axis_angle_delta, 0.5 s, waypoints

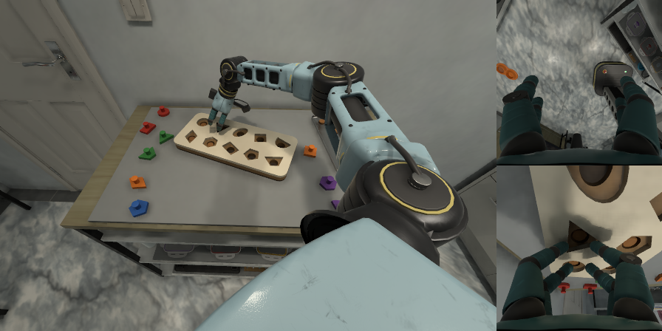R 626 -375 66, 31 21 -93, -57 82 0, 29, tips 18 -22 131, 19 23 132, -19 17 130, -19 -17 130. L 382 421 246, 0 0 -100, 0 -100 0, 112, tips 19 66 131, 19 -66 131, -19 -66 131, -19 66 131. Base. Head -43 51. Camera 109 -52 546, 46 -43 -78, -68 -73 0

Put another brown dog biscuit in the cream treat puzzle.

right position: -2.6 -2.0 1.8; rotation: -0.02 0.08 1.00 0.5; gripper: 3.1; thumb: 0.0 -0.1 0.0; index: 0.0 0.0 -0.1; middle: 0.0 0.5 0.1; ring: 0.0 -0.5 0.1
left rotation: 0.32 -0.95 -0.02 0.1
base: 0.0 0.0 0.0
